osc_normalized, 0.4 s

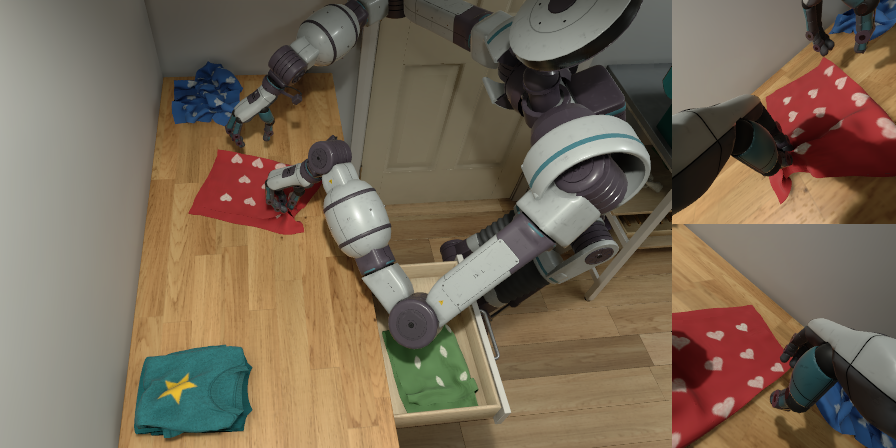R 772 -304 890, 0 0 -100, 98 20 0, 56, tips 21 20 153, 30 96 154, 6 96 154. L 690 -76 853, 1 0 -100, -98 19 -1, 0, tips 21 -44 153, 30 -62 155, 5 -60 153. Base. Camera 719 898 2019, -11 -60 -79, -99 11 5

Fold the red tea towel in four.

[0.000, 0.000, 0.000, 0.000, 0.000, 0.000, 0.06, 0.000, 0.000, 0.000, 0.000, 0.000, 0.000, 0.000, 0.000, 0.000, 0.027, 0.049, -0.079, 0.001, -0.001, -0.027, 1.00, 0.000, 0.000, 0.000, 0.000, 0.000, 0.000, 0.000, 0.000, 0.000, 0.000, 0.000, 0.000]
